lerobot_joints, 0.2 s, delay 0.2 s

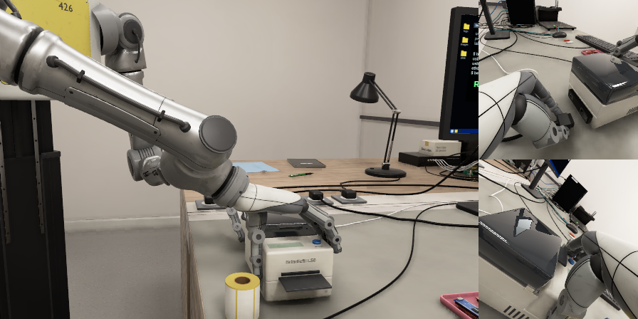R joints 72 27 -92 61 -122 10 -151, 732 44 813, 25 17 -95, 66 69 30, 104, tips 8 -12 132, 25 119 132, 7 113 134, -11 115 130. L joints 0 11 -28 108 -19 -60 88, 581 154 783, 39 -45 -80, -77 -64 -1, 8, tips 16 -33 134, 16 -67 135, 7 -48 67, -11 -47 60. Torso joints 758. Camera 979 -478 1063, -56 82 -16, 83 56 1
{"right_j1.pos": 71.8, "right_j2.pos": 27.3, "right_j3.pos": -92.3, "right_j4.pos": 61.3, "right_j5.pos": -122.0, "right_j6.pos": 10.2, "right_j7.pos": -150.8, "right_grip.pos": 100, "right_thumb_x.pos": 8.5, "right_thumb_y.pos": -12.3, "right_thumb_z.pos": 132.0, "right_index_x.pos": 25.3, "right_index_y.pos": 119.3, "right_index_z.pos": 131.9, "right_middle_x.pos": 6.9, "right_middle_y.pos": 113.2, "right_middle_z.pos": 134.3, "right_ring_x.pos": -11.0, "right_ring_y.pos": 115.4, "right_ring_z.pos": 129.8, "left_j1.pos": 0.0, "left_j2.pos": 10.9, "left_j3.pos": -27.9, "left_j4.pos": 107.6, "left_j5.pos": -18.6, "left_j6.pos": -59.8, "left_j7.pos": 87.6, "left_grip.pos": 8, "left_thumb_x.pos": 15.6, "left_thumb_y.pos": -32.8, "left_thumb_z.pos": 134.3, "left_index_x.pos": 16.5, "left_index_y.pos": -66.6, "left_index_z.pos": 135.1, "left_middle_x.pos": 6.9, "left_middle_y.pos": -48.3, "left_middle_z.pos": 67.5, "left_ring_x.pos": -11.3, "left_ring_y.pos": -47.3, "left_ring_z.pos": 59.9, "t1.pos": 758.2}

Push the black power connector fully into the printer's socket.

{"right_j1.pos": 71.8, "right_j2.pos": 27.2, "right_j3.pos": -92.5, "right_j4.pos": 61.0, "right_j5.pos": -121.9, "right_j6.pos": 10.0, "right_j7.pos": -150.9, "right_grip.pos": 94, "right_thumb_x.pos": 8.5, "right_thumb_y.pos": 35.8, "right_thumb_z.pos": 134.1, "right_index_x.pos": 23.3, "right_index_y.pos": 87.4, "right_index_z.pos": 138.9, "right_middle_x.pos": 6.7, "right_middle_y.pos": 100.6, "right_middle_z.pos": 135.0, "right_ring_x.pos": -10.4, "right_ring_y.pos": 107.6, "right_ring_z.pos": 131.8, "left_j1.pos": 1.7, "left_j2.pos": 10.9, "left_j3.pos": -29.6, "left_j4.pos": 105.1, "left_j5.pos": -21.2, "left_j6.pos": -59.9, "left_j7.pos": 92.7, "left_grip.pos": 0, "left_thumb_x.pos": 16.6, "left_thumb_y.pos": -52.8, "left_thumb_z.pos": 127.3, "left_index_x.pos": 19.5, "left_index_y.pos": -47.5, "left_index_z.pos": 128.0, "left_middle_x.pos": 7.0, "left_middle_y.pos": -49.2, "left_middle_z.pos": 67.7, "left_ring_x.pos": -11.3, "left_ring_y.pos": -47.4, "left_ring_z.pos": 59.9, "t1.pos": 758.3}
